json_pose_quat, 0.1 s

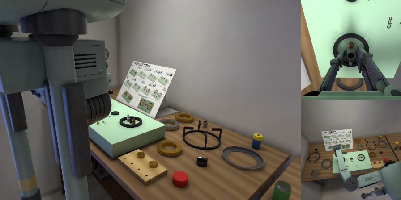R 588 374 101, 0 0 -100, -98 20 0, 31. Base. Camera -72 -451 445, 76 57 -31, 61 -79 3
{"arm": {"position": [0.588, 0.374, 0.101], "rotation": [0.003, -0.631, 0.776, 0.001], "gripper": 0.031}, "base": [0.000, 0.000, 0.000]}

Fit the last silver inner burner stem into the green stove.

{"arm": {"position": [0.588, 0.374, 0.114], "gripper": 0.037}}
